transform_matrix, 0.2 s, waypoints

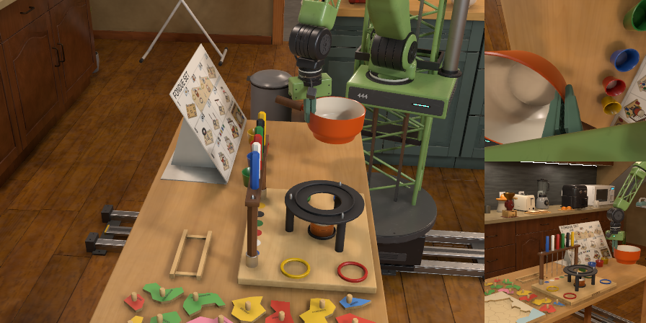R 675 -107 134, -3 4 -100, 59 -81 -5, 3. Base. Camera 2196 350 885, -80 -35 -49, -40 92 0
matrix: 0.809 0.586 -0.031 0.675 0.587 -0.809 0.040 -0.107 -0.002 -0.051 -0.999 0.134; gripper: 0.003
base: 0.000 0.000 0.000

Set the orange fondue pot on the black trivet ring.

matrix: 0.889 0.458 -0.024 0.711 0.458 -0.888 0.049 -0.098 0.001 -0.055 -0.999 0.156; gripper: 0.000
